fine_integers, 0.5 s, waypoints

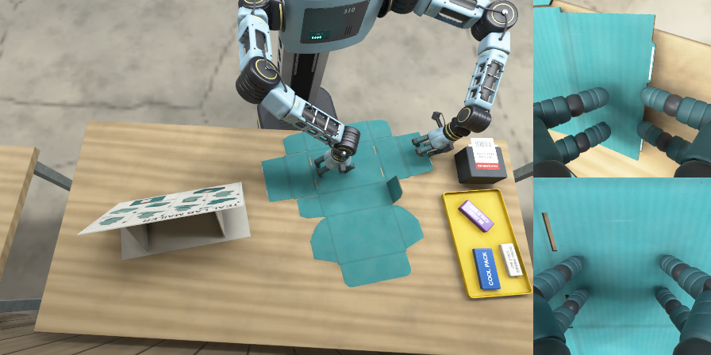R 494 -47 795, 0 0 -100, 0 100 0, 70, tips 19 -43 129, 19 42 129, -19 43 129, -19 -44 129. L 491 279 797, 0 -29 -96, -1 96 -29, 24, tips 19 22 111, 19 -18 109, -19 -18 109, -19 22 111. Base. Camera 839 -349 1857, -32 6 -95, 19 98 0
49382,-4702,79501,7,31409,5,6968,1861,-4341,12905,1857,4247,12907,-1857,4267,12906,-1857,-4358,12911,49085,27894,79662,-97,31064,-4601,2397,1857,2195,11137,1857,-1821,10908,-1857,-1798,10917,-1857,2175,11123,0,0,0

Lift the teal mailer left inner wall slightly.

49335,-4708,78658,3,31439,-3,7164,1860,-4086,12936,1857,4676,12950,-1857,4467,12971,-1857,-4364,13010,49146,24601,84131,-83,31064,-4663,1814,1857,1523,10787,1857,-1847,10922,-1857,-1824,10931,-1857,1498,10785,-1,-11,-3
